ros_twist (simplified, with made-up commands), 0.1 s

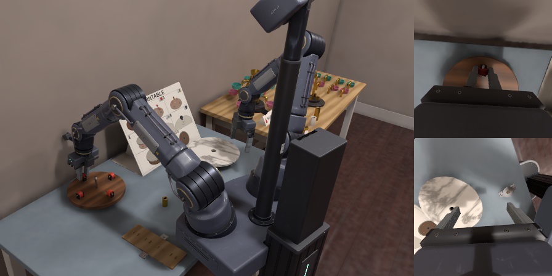R 332 -274 143, 1 7 -100, -96 27 0, 110. L 631 301 46, 16 4 -99, 22 -98 0, 23. Base. Camera -565 805 963, 62 -61 -50, -67 -74 7

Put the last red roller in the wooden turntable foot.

right_twist: {linear: {x: 0.000, y: 0.000, z: 0.000}, angular: {x: 0.00, y: 0.00, z: 0.00}}
right_gripper: {position: 0.110}
left_twist: {linear: {x: -0.004, y: -0.007, z: -0.011}, angular: {x: -0.05, y: -0.10, z: 0.00}}
left_gripper: {position: 0.038}
cmd_vel: {linear: {x: 0.000, y: 0.000}, angular: {z: 0.00}}
